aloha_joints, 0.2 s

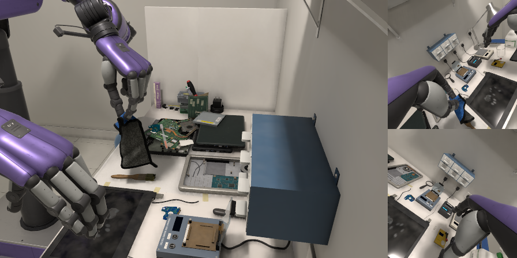R joints 9 84 -25 110 58 -43 34, 660 -679 261, 0 0 -100, 100 0 0, 168, tips 26 -19 216, 37 182 218, 7 183 219, -22 184 213, -49 181 180. L joints 54 -4 -68 93 23 -87 58, 654 -251 299, -6 -10 -99, -93 36 2, 0, tips 28 -70 215, 28 -100 217, 11 -79 110, -18 -75 98, -39 -74 89. Torso joints 659. Camera 1042 -1152 725, -15 88 -46, 99 17 0
[0.944, -0.071, -1.188, 1.616, 0.404, -1.524, 1.014, 0.00, 0.028, -0.070, 0.215, 0.028, -0.100, 0.217, 0.011, -0.079, 0.110, -0.018, -0.075, 0.098, -0.039, -0.074, 0.089, 0.162, 1.469, -0.438, 1.924, 1.018, -0.758, 0.590, 1.00, 0.026, -0.019, 0.216, 0.037, 0.182, 0.218, 0.007, 0.183, 0.219, -0.022, 0.184, 0.213, -0.049, 0.181, 0.180, 0.659]

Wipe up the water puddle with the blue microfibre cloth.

[1.029, -0.083, -1.279, 1.556, 0.494, -1.411, 1.067, 0.00, 0.027, -0.075, 0.214, 0.029, -0.094, 0.216, 0.011, -0.078, 0.110, -0.018, -0.075, 0.098, -0.038, -0.073, 0.089, 0.167, 1.466, -0.438, 1.923, 1.024, -0.767, 0.583, 1.00, 0.026, -0.018, 0.216, 0.037, 0.182, 0.218, 0.007, 0.183, 0.219, -0.022, 0.184, 0.213, -0.049, 0.181, 0.180, 0.658]
